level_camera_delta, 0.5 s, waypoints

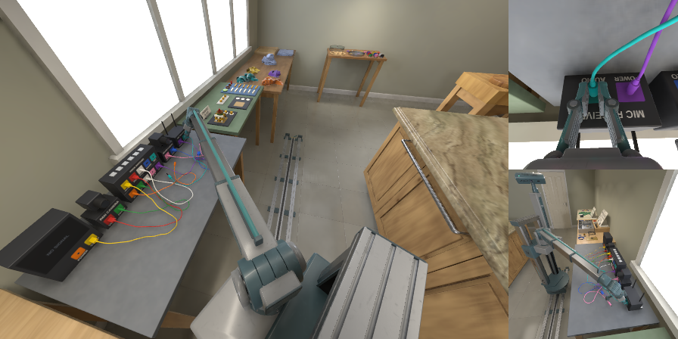R -510 753 1064, -47 87 12, -25 0 -97, 14. Base. Camera 805, 0 73 69, 100 0 0

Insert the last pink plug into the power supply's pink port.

R500498500500500501515 B500500500
